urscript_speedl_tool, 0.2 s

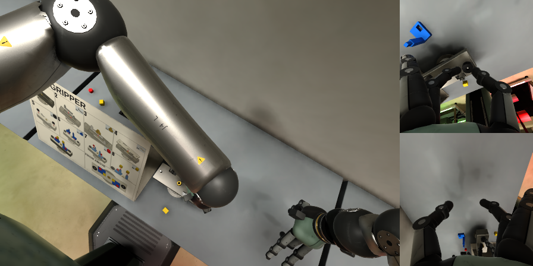R 319 576 -39, 0 100 -1, -52 -1 -85, 52, tips 0 -35 145, 23 103 129, 0 34 147, -23 103 129. L 68 631 44, 0 100 0, 40 0 -92, 20, tips 0 19 145, 23 -96 135, 0 -18 146, -23 -99 133. Base. Camera 1582, 11 93 36, 99 -11 0

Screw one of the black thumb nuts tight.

speedl(in_tool([0.000, 0.000, 0.000, 0.00, 0.00, 0.00]), a=5) # right
rq_move(150) # right
set_thumb([0.000, 0.000, 0.000]) # right
set_index([0.000, 0.000, 0.000]) # right
set_middle([0.000, 0.000, 0.000]) # right
set_ring([0.000, 0.000, 0.000]) # right
speedl(in_tool([-0.007, -0.002, -0.002, 0.02, 0.02, -2.16]), a=5) # left
rq_move(215) # left
set_thumb([0.000, 0.000, 0.000]) # left
set_index([0.000, 0.000, 0.000]) # left
set_middle([0.000, 0.000, 0.000]) # left
set_ring([0.000, 0.009, 0.004]) # left
set_base([0.000, 0.000, 0.00])
